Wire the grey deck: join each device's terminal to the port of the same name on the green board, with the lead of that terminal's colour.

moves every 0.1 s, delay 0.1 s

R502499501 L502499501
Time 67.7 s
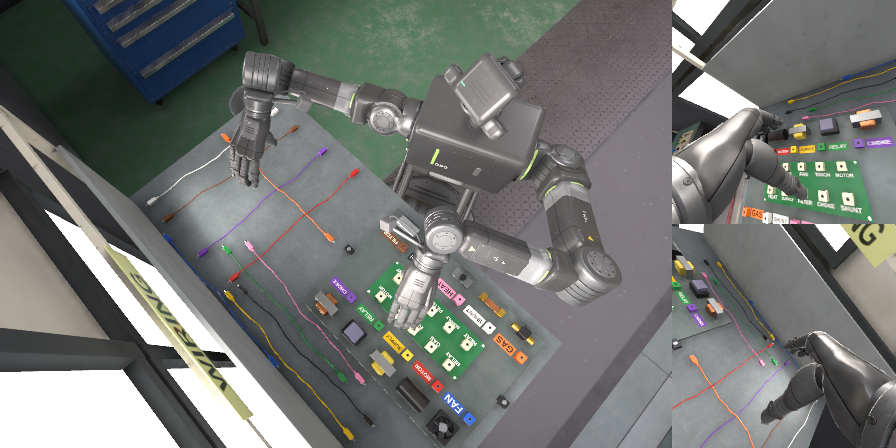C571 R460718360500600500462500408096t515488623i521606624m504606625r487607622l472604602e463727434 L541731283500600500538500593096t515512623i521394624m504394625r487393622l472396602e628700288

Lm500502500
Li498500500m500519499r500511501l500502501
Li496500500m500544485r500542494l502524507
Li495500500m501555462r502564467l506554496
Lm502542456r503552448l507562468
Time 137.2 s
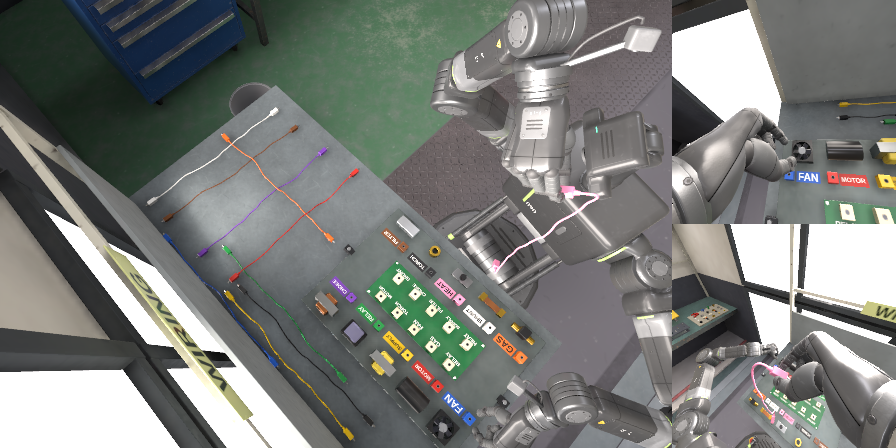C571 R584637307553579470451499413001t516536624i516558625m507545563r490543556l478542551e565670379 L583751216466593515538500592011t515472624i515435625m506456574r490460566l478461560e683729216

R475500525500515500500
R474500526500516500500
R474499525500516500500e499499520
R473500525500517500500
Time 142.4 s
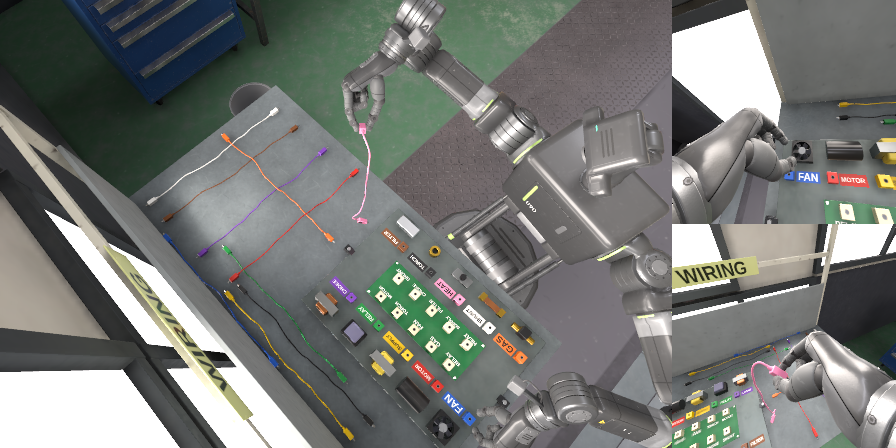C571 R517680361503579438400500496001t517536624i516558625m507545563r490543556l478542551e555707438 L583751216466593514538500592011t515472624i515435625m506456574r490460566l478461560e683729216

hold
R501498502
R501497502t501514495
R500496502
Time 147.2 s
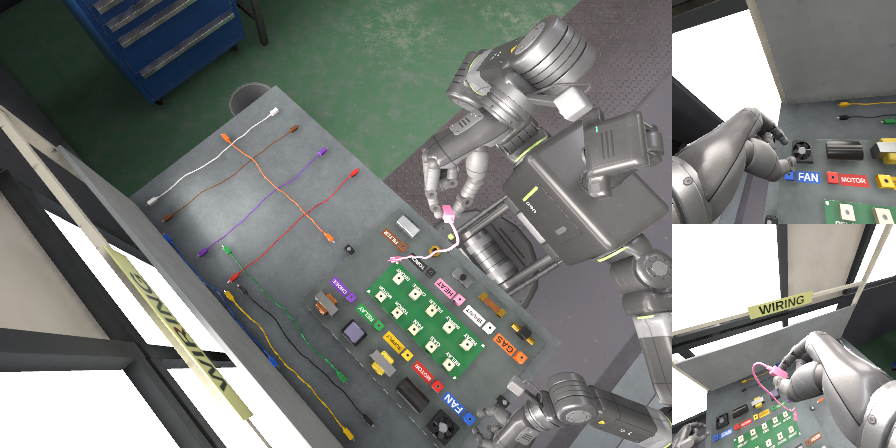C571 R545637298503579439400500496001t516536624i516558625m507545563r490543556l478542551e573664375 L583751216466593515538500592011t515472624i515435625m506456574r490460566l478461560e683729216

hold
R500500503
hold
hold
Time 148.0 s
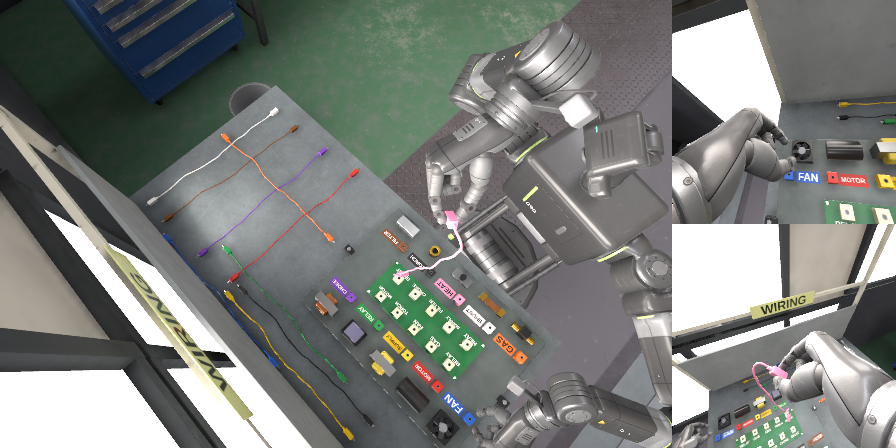C571 R545637296503579438400500496001t516536624i516558625m507545563r490543556l478542551e574664374 L583751216466593515538500592011t515472624i515435625m506456574r490460566l478461560e683729216

hold
hold
hold
hold
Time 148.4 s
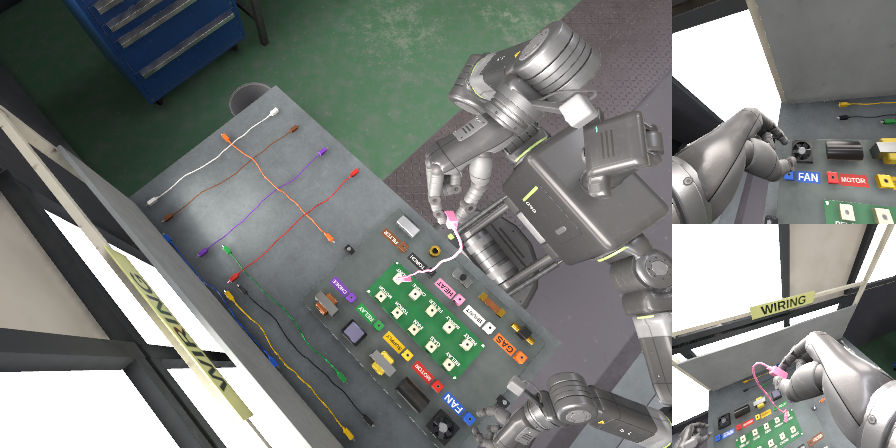C571 R545637296503579438400500496001t516536624i516558625m507545563r490543556l478542551e574664374 L583751216466593514538500592011t515472624i515435625m506456574r490460566l478461560e683729216

hold
hold
hold
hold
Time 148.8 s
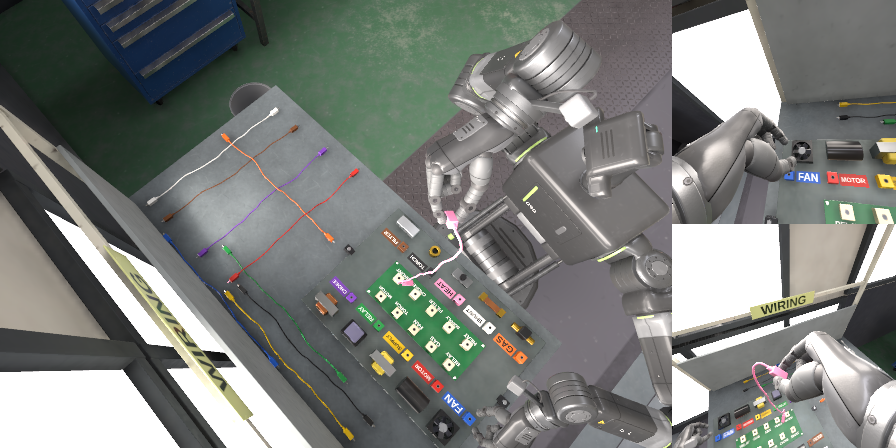C571 R545637296503579438400500496001t516536624i516558625m507545563r490543556l478542551e574664374 L583751216466593514538500592011t515472624i515435625m506456574r490460566l478461560e683729216

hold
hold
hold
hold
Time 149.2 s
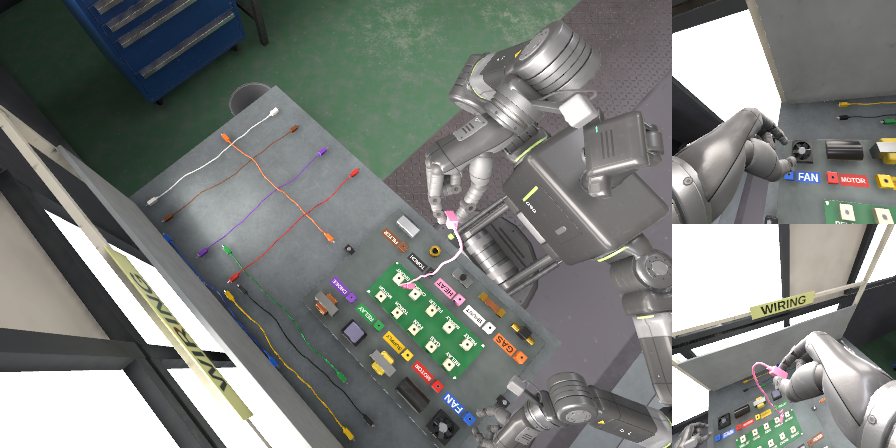C571 R545637296503579438400500496001t516536624i516558625m507545563r490543556l478542551e574664374 L583751216466593514538500592011t515472624i515435625m506456574r490460566l478461560e683729216

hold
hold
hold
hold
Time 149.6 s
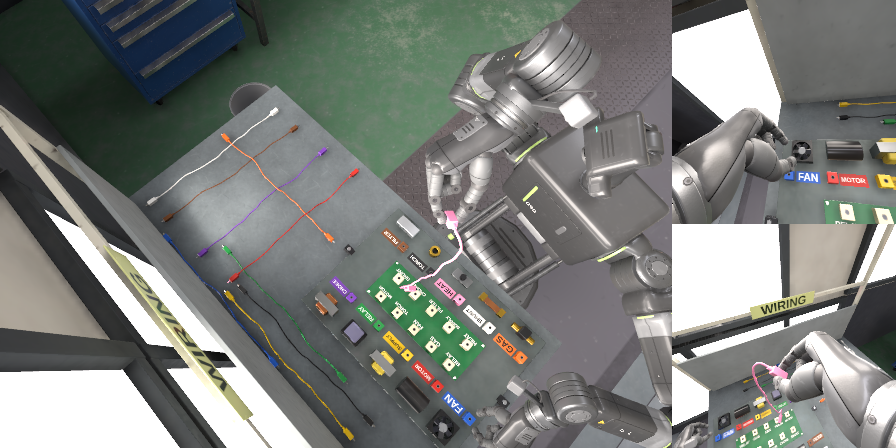C571 R545637296503579438400500496001t516536624i516558625m507545563r490543556l478542551e574664374 L583751216466593514538500592011t515472624i515435625m506456574r490460566l478461560e683729216

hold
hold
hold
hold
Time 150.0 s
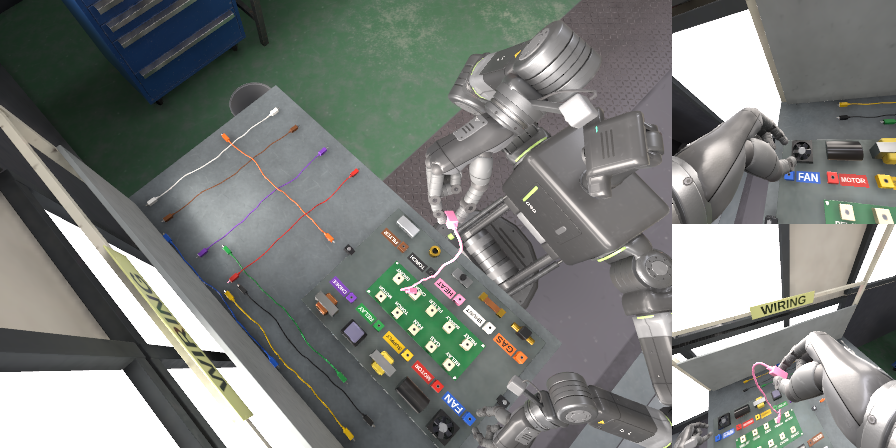C571 R545637296503579438400500496001t516536624i516558625m507545563r490543556l478542551e574664374 L583751216466593514538500592011t515472624i515435625m506456574r490460566l478461560e683729216

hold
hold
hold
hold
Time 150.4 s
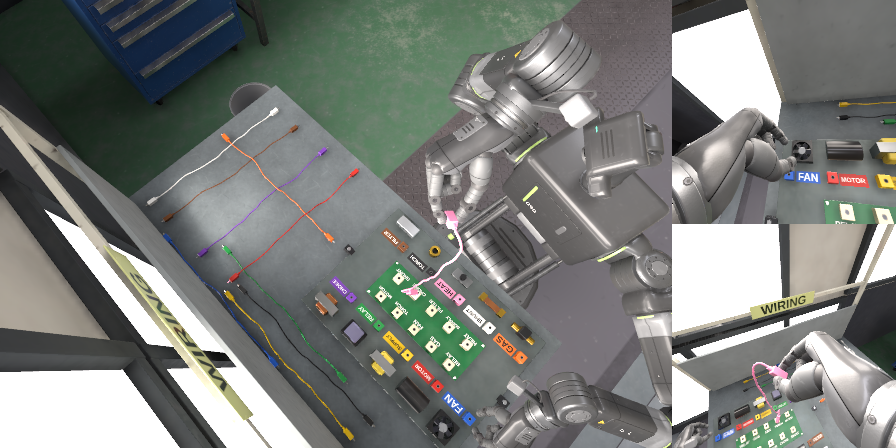C571 R545637296503579438400500496001t516536624i516558625m507545563r490543556l478542551e574664374 L583751216466593514538500592011t515472624i515435625m506456574r490460566l478461560e683729216

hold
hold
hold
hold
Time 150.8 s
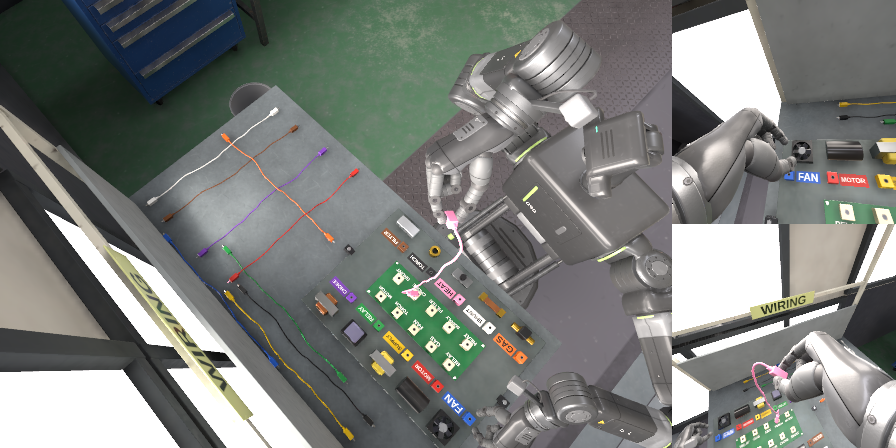C571 R545637296503579438400500496001t516536624i516558625m507545563r490543556l478542551e574664374 L583751216466593514538500592011t515472624i515435625m506456574r490460566l478461560e683729216

R499500504
R496500507500501500500
R489500513500503500500
R483501518499506500500
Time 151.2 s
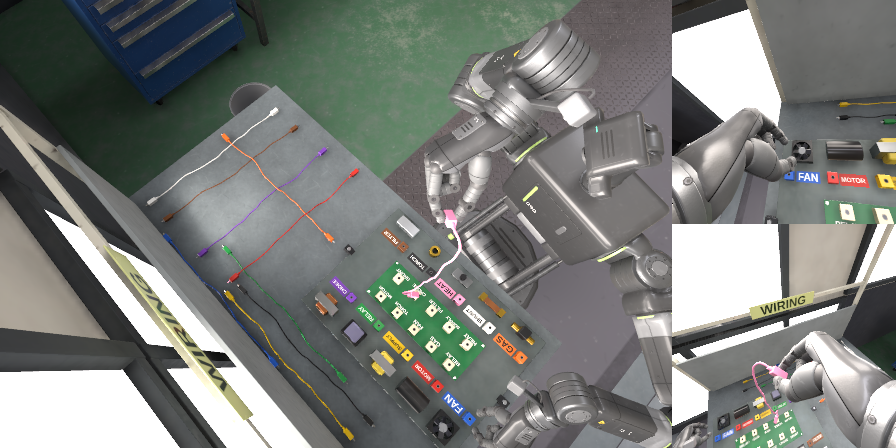C571 R544637297502579439400500496001t516536624i516558625m507545563r490543556l478542551e574664375 L583751216466593515538500592011t515472624i515435625m506456574r490460566l478461560e683729216

R479501522499509500500e498500506
R477501524500511500500
R477499525500511500500
R477499525500511500500
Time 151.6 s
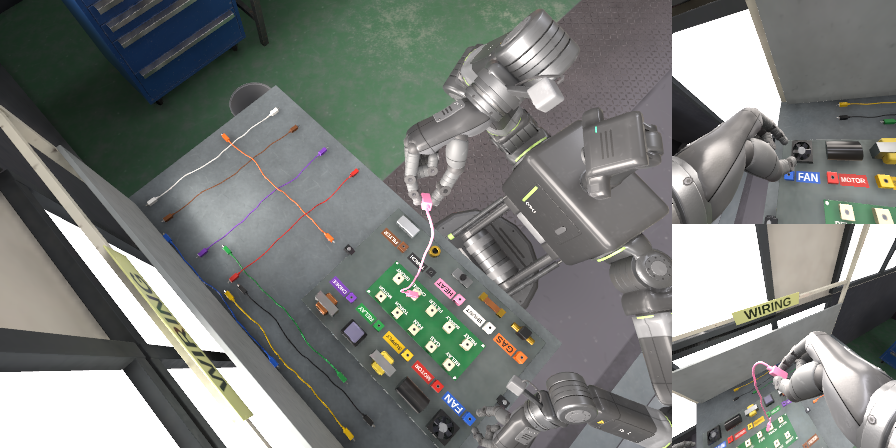C571 R536637304496579438400500507001t516536624i516558625m507545563r490543556l478542551e572664379 L583751216466593515538500592011t515472624i515435625m506456574r490460566l478461560e683729216

R477500525500511500500
R477501524500511501500
R476501525500511501500
R476500525500510500500
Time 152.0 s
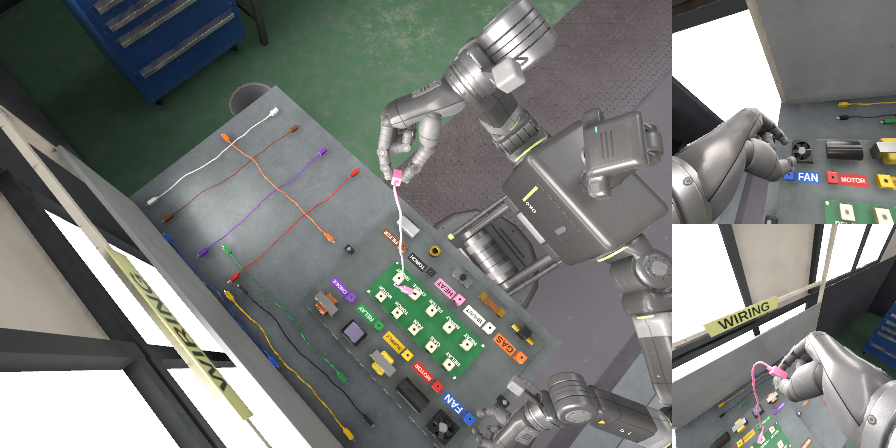C571 R526637314486579440403500523001t516536624i516558625m507545563r490543556l478542551e571665382 L583751216466593515538500592011t515472624i515435625m506456574r490460566l478461560e683729216

R477500524500510500500
R477500524500510500500
R477501524500509500500
R476500525500508500500
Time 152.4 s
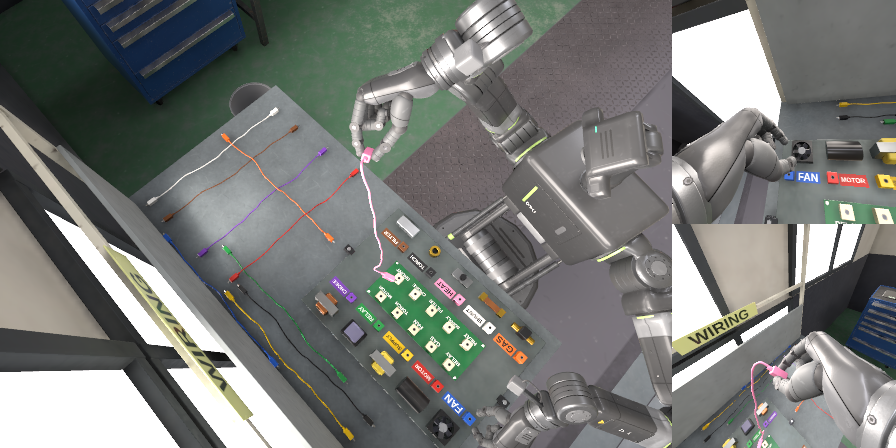C571 R516637323477579443407500536001t516536624i516558625m507545563r490543556l478542551e570665383 L583751216466593514538500592011t515472624i515435625m506456574r490460566l478461560e683729216

R475500525500507500500
R476500524500505500500
R477501524
R479501523500501501500
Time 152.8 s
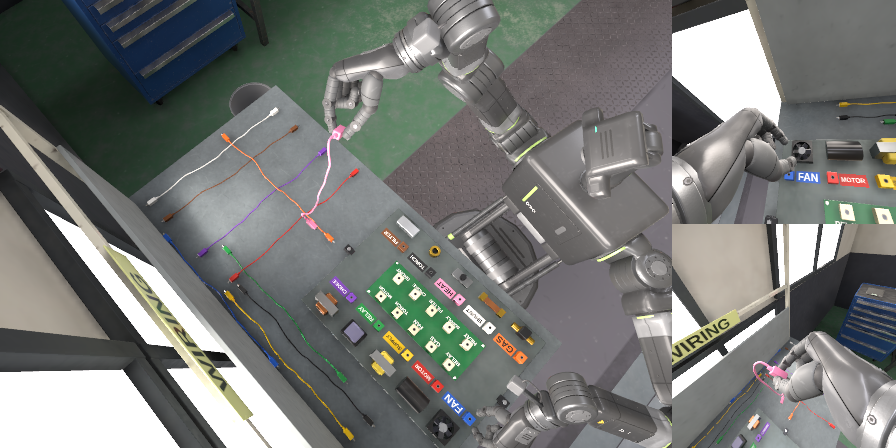C571 R505637333472579445411500545001t516536624i516558625m507545563r490543556l478542551e570665383 L583751216466593514538500592011t515472624i515435625m506456574r490460566l478461560e683729216

R484501518
R491501511
R497501505
hold
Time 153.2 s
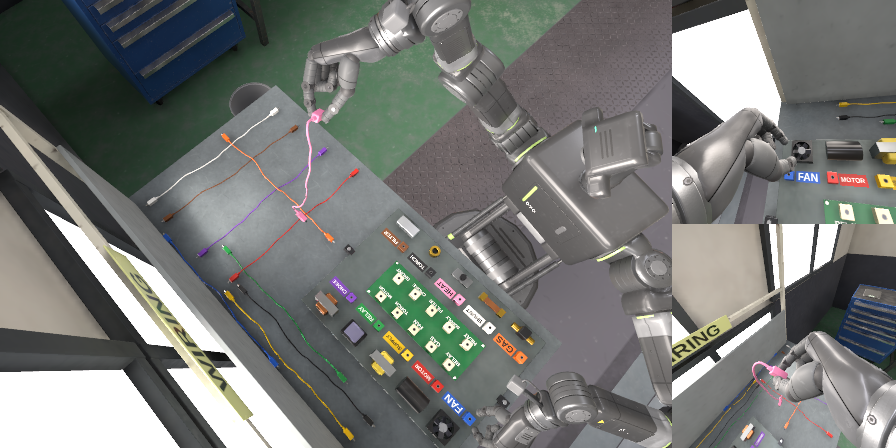C571 R498637340472579445411500546001t516536624i516558625m507545563r490543556l478542551e571665382 L583751216466593514538500592011t515472624i515435625m506456574r490460566l478461560e683729216

hold
R501501503
hold
hold
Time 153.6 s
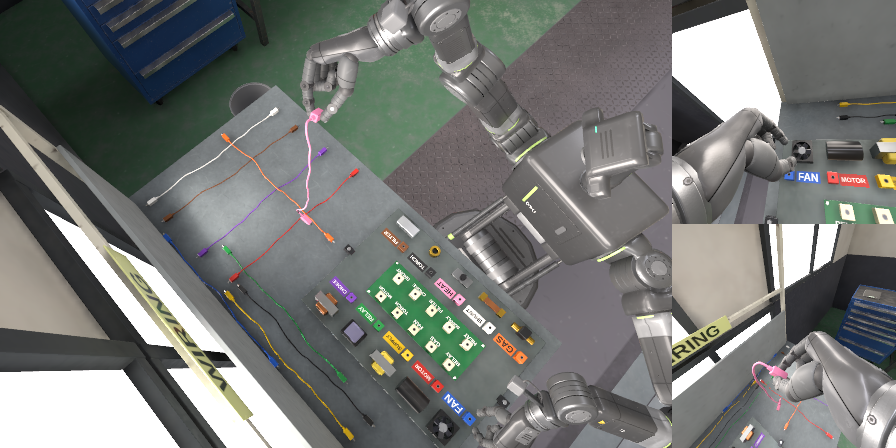C571 R498637340471579445411500546001t516536624i516558625m507545563r490543556l478542551e571665382 L583751216466593514538500592011t515472624i515435625m506456574r490460566l478461560e683729216

hold
hold
R502501502
hold
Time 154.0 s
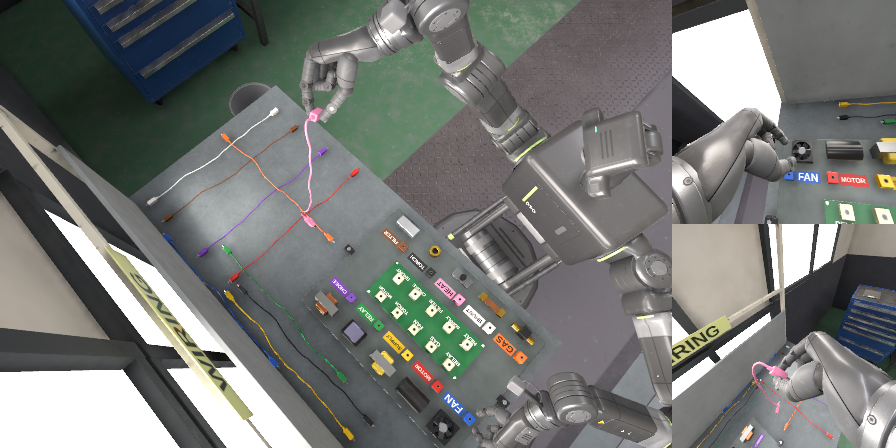C571 R498637340471579445411499546001t516536624i516558625m507545563r490543556l478542551e571665382 L583751216466593515538500592011t515472624i515435625m506456574r490460566l478461560e683729216

hold
hold
hold
hold
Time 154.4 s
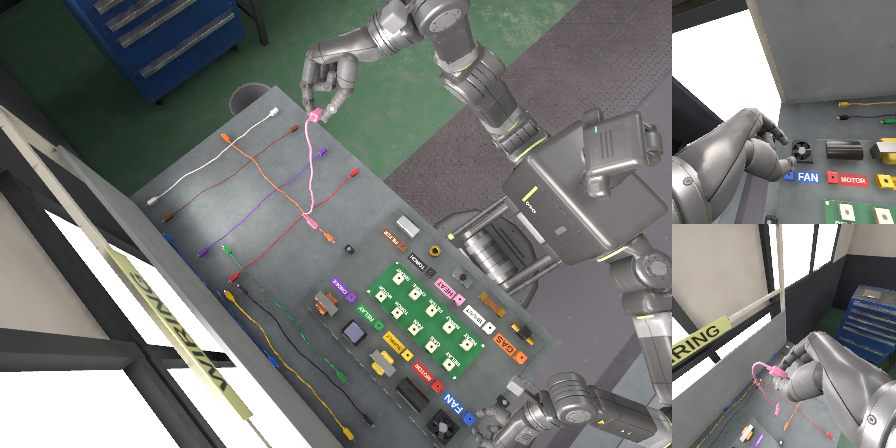C571 R498637340471579445411499546001t516536624i516558625m507545563r490543556l478542551e571665382 L583751216466593514538500592011t515472624i515435625m506456574r490460566l478461560e683729216

hold
hold
R502505502
R502509502
